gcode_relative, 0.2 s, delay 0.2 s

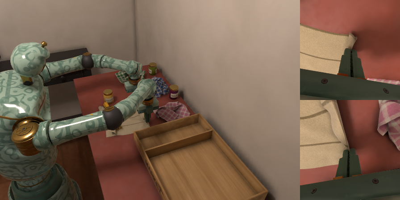R 642 -88 34, 0 -1 -100, 100 1 0, 2. L 639 106 35, 0 -1 -100, 100 -1 0, 2. Base. Camera 308 -1020 906, 28 75 -60, 93 -36 -1

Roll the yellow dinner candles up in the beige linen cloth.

T1 G91 G1 X0.0 Y0.6 Z-9.0 A0.0 B0.0 C0.0 S2.9
T2 G91 G1 X-0.1 Y1.0 Z-7.7 A0.0 B0.0 C0.0 S3.0
